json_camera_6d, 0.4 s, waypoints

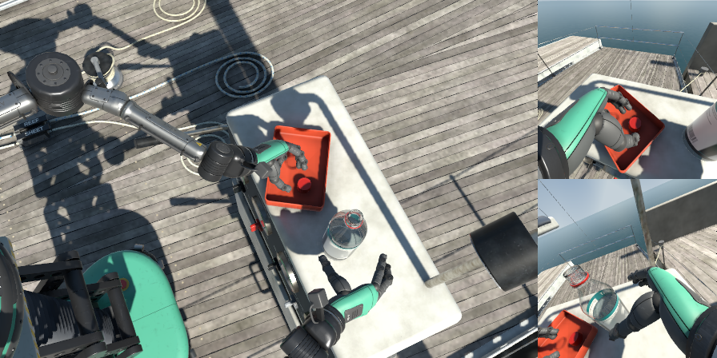R 167 162 918, 2 -58 82, 100 1 -2, 96, tips 15 -12 123, 21 106 124, 4 107 125, -13 107 122, -28 104 102. L 57 -7 1053, 50 56 66, -50 81 -30, 47, tips 15 -16 124, 23 -77 125, 6 -79 126, -10 -41 65, -21 -39 59. Camera 1065, 0 -35 -94
{"right": {"position": [0.167, 0.162, 0.918], "rotation": [0.001, -0.816, -0.578, 1.000, 0.013, -0.017], "gripper": 0.096, "thumb": [0.015, -0.012, 0.123], "index": [0.021, 0.106, 0.124], "middle": [0.004, 0.107, 0.125], "ring": [-0.013, 0.107, 0.122], "little": [-0.028, 0.104, 0.102]}, "left": {"position": [0.057, -0.007, 1.053], "rotation": [0.705, 0.181, -0.686, -0.503, 0.809, -0.304], "gripper": 0.047, "thumb": [0.015, -0.016, 0.124], "index": [0.023, -0.077, 0.125], "middle": [0.006, -0.079, 0.126], "ring": [-0.010, -0.041, 0.065], "little": [-0.021, -0.039, 0.059]}}

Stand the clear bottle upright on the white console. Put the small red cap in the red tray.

{"right": {"position": [0.164, 0.180, 0.887], "rotation": [0.000, -0.816, -0.579, 1.000, 0.010, -0.015], "gripper": 0.096, "thumb": [0.015, -0.012, 0.123], "index": [0.021, 0.106, 0.124], "middle": [0.004, 0.107, 0.125], "ring": [-0.013, 0.107, 0.122], "little": [-0.028, 0.105, 0.102]}, "left": {"position": [0.022, -0.016, 1.014], "rotation": [0.705, 0.181, -0.686, -0.505, 0.807, -0.306], "gripper": 0.047, "thumb": [0.015, -0.016, 0.124], "index": [0.023, -0.078, 0.125], "middle": [0.006, -0.078, 0.126], "ring": [-0.010, -0.040, 0.066], "little": [-0.021, -0.039, 0.059]}}
